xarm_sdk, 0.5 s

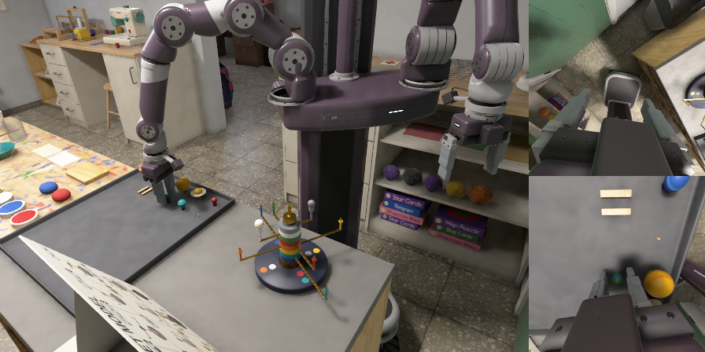R 54 -579 30, 0 0 -100, -82 57 0, 35. L 395 119 218, 0 0 -100, 0 -100 0, 94. Base. Camera 990 -377 621, -85 9 -51, 14 99 -6
right.set_servo_cartesian([54.3, -578.9, 30.3, -180.0, 0.2, -124.8])
right.set_gripper_position(316)
left.set_servo_cartesian([395.3, 118.6, 218.0, -179.9, 0.1, 0.0])
left.set_gripper_position(850)
base.move(0.0, 0.0, 0.0)

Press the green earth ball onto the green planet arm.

right.set_servo_cartesian([55.5, -579.4, 30.5, -179.9, 0.1, -124.8])
right.set_gripper_position(0)
left.set_servo_cartesian([395.3, 118.8, 217.9, -180.0, 0.1, 0.0])
